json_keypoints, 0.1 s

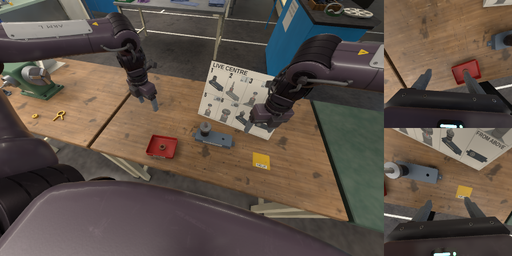R 461 -153 1056, 0 0 -100, 30 -95 0, 80. L 478 320 1048, 0 0 -100, -34 -94 0, 80. Base. Camera 125 19 1477, 54 15 -83, 26 -96 0
{"right": {"points": [460.3, -153.9, 1175.8, 445.6, -105.5, 1056.0, 475.5, -201.3, 1055.7]}, "left": {"points": [477.9, 319.9, 1168.2, 460.9, 272.8, 1048.2, 495.2, 367.0, 1048.2]}, "base": [0.0, 0.0, 0.000]}

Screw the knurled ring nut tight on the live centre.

{"right": {"points": [459.1, -169.3, 1177.2, 444.2, -121.6, 1057.2, 473.7, -217.4, 1057.3]}, "left": {"points": [478.1, 319.6, 1168.1, 461.0, 272.7, 1048.1, 495.4, 366.8, 1048.2]}, "base": [0.1, 0.0, 0.000]}
